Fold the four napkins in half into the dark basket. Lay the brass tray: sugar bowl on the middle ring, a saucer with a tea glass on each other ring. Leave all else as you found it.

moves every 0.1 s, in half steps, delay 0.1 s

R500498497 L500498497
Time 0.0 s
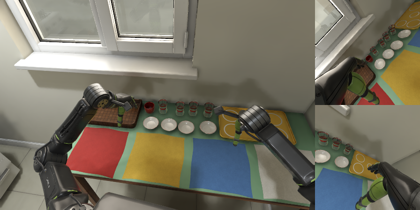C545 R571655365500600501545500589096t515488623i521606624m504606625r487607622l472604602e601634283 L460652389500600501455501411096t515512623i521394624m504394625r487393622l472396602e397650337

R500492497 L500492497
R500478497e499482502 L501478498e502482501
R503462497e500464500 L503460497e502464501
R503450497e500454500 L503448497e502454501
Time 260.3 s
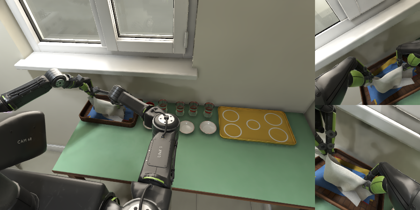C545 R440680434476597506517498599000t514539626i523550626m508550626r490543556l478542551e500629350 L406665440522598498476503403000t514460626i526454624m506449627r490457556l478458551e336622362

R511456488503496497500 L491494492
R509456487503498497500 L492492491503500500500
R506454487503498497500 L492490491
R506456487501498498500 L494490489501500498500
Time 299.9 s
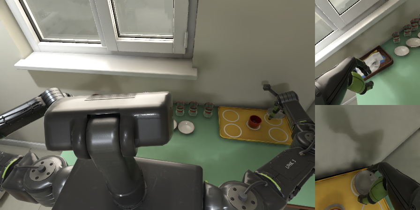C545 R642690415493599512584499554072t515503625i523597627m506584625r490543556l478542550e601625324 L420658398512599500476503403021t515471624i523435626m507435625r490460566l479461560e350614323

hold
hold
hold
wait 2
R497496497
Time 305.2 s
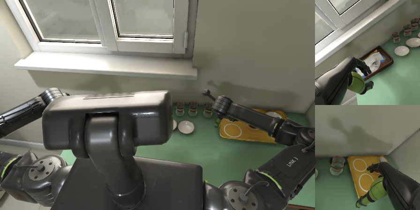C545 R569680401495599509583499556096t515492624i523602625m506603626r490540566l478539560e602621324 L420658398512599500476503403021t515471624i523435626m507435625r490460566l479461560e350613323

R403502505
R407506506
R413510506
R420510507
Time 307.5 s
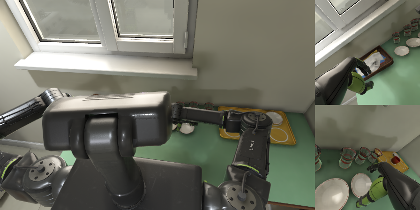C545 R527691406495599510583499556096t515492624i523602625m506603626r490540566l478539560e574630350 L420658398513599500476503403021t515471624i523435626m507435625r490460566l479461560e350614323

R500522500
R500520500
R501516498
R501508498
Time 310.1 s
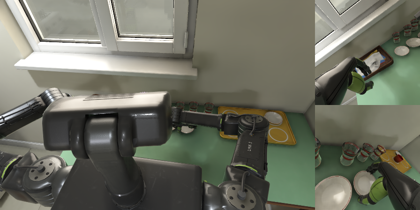C545 R527697406495599510583499556075t515502624i525593625m506591625r491540558l479540553e573633350 L420658398513599500476503403021t515471624i523435626m507435625r490460566l479461560e350614323

R504476498
R504478498r499501499l500501499
R504484498
hold
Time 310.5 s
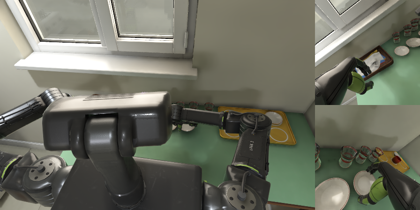C545 R527692406495599510583499556075t515502624i525593625m506591625r490541557l479540552e574631350 L420658398513599500476503403021t515471624i523435626m507435625r490460566l479461560e350614323

Ri498490501r500501499l500501499
hold
hold
hold
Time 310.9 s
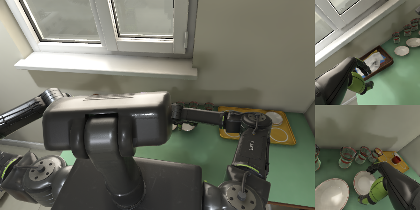C545 R528692406495599510583499556075t515502624i524593625m506591625r490542556l478542551e574631349 L420658398513599500476503403021t515471624i523435626m507435625r490460566l479461560e350614323

R500498497
R500500497
hold
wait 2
R514492493
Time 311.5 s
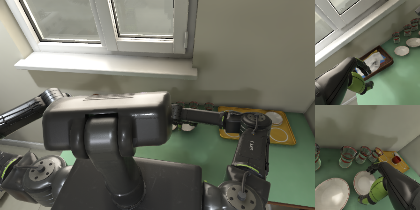C545 R527693406495599510583499556075t515502624i524593625m506591625r490542556l478542551e574631350 L420658398513599500476503403021t515471624i523435626m507435625r490460566l479461560e350614323

R529486491
R542480489
R547478486
R556476485
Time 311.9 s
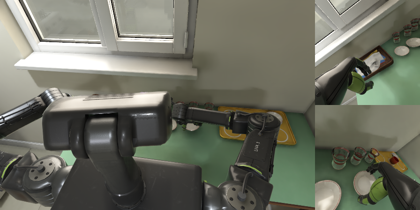C545 R534690404495599510583499556075t515502624i524593625m506591625r490542556l478542551e578629347 L420658398513599500476503403021t515471624i523435626m507435625r490460566l479461560e350614323

R564478485
R572482481
R577486479499498502500
R584490478
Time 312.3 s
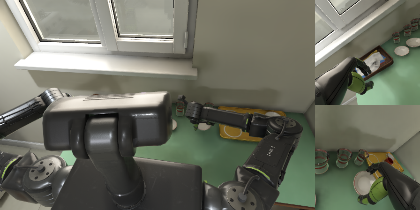C545 R548686401495599510583499556075t515502624i524593625m506591625r490542556l478542551e589625339 L420658398513599500476503403021t515471624i523435626m507435625r490460566l479461560e350614323

R589494477498498499500
R593496476498496499500
R598494477500496500500
R601494476
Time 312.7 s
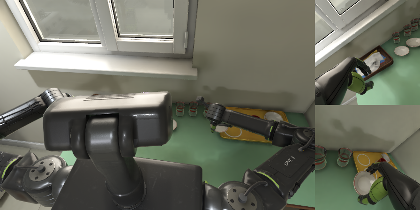C545 R568685396495599509581499559075t515502624i524593625m506591625r490542556l478542551e601622325 L420658398513599500476503403021t515471624i523435626m507435625r490460566l479461560e350614323

R601496476500498500500t500514500r500501500
R601496479500496500500
R601496479
R601496482502498501500
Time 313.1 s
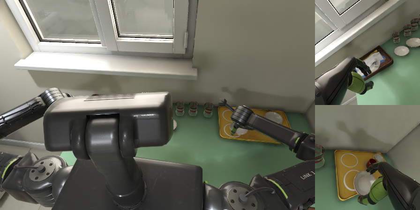C545 R590684391495599509580499560075t514502624i524593625m506591625r490543556l478542551e609620309 L420658398513599500476503403021t515471624i523435626m507435625r490460566l479461560e350614323

R595498485502496501500
R594498490
R593498494
R592502498
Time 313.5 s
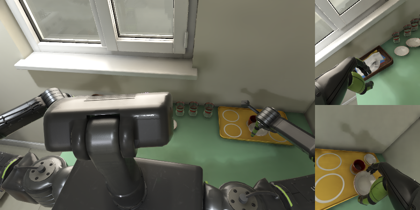C545 R611684389494599509578499562075t514502624i524593625m506591625r490543556l478542551e612619297 L420658398513599500476503403021t515471624i523435626m507435625r490460566l479461560e350614323

R590504504
R580506506
R567508508
R553510507
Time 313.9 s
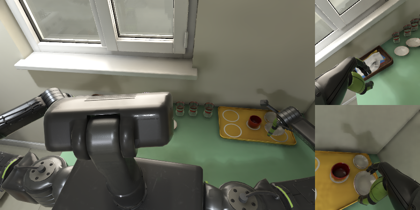C545 R630686390494599509578499562075t514502624i524593625m506591625r490543556l478542551e613619296 L420658398512599500476503403021t515471624i523435626m507435625r490460566l479461560e350614323

R540512503
R527520502
R517524502
R507516501
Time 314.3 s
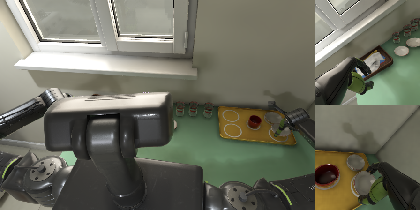C545 R638690391494599509578499562075t514502624i524593625m506591625r490543556l478542551e612620298 L420658398512599500476503403021t515471624i523435626m507435625r490460566l479461560e350614323

hold
R498496499
hold
hold
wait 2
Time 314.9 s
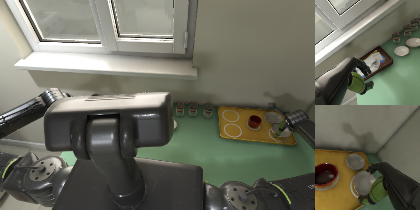C545 R639691391494599509579499562075t514502624i524593625m506591625r490543556l478542551e612621299 L420658398512599500476503403021t515471624i523435626m507435625r490460566l479461560e350614323

R497496500
hold
Rt502514501
hold
hold
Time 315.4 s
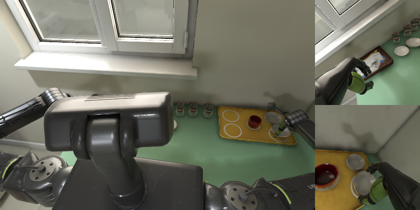C545 R638691392494599509579499562075t515502624i524593625m506591625r490543556l478542551e612621299 L420658398512599500476503403021t515471624i523435626m507435625r490460566l479461560e350614323

R498502499
R498508499
R501514498e499498507
R503516500
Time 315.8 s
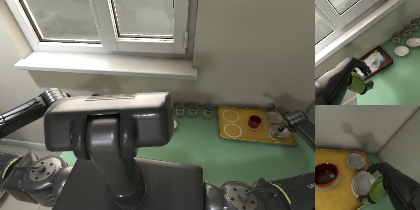C545 R638693392494599509579499562075t515502625i524593625m506591625r490543556l478542551e612621300 L420658398512599500476503403021t515471624i523435626m507435625r490460566l479461560e350614323

R500512500
R498508499
hold
R500500497
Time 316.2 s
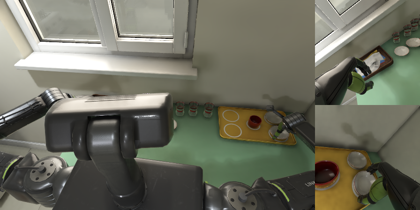C545 R639696392494599509579499562075t515502625i524593625m506591625r490543556l478542551e611622301 L420658398512599500476503403021t515471624i523435626m507435625r490460566l479461560e350614323

hold
hold
R500498500
hold
Rt500507500i500495500m500498500
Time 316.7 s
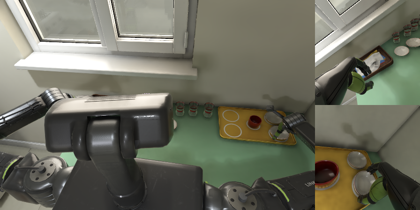C545 R639696392494599509579499562075t515502625i524593625m506591625r490543556l478542551e611622301 L420658398512599500476503403021t515471624i523435626m507435625r490460566l479461560e350614323

R498498499t500501500i500501500m500500501
Rt500498500i500502500m500502500
Rt500496500i500504500m500504499
Rt500492500i499505500m500510499r500499502l500499501
Rt500492500i499504501r500500504l501498505
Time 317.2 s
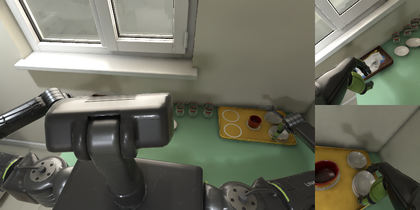C545 R639696392494599509579499562080t515499624i524596625m506593625r490543556l478542551e611622301 L420658398512599500476503403021t515471624i523435626m507435625r490460566l479461560e350614323

Ri500504500r500499504l500499504
Rt500499500m500501500r500497504l501498504
Rr500498504l500499504
Rr500499505l501499504
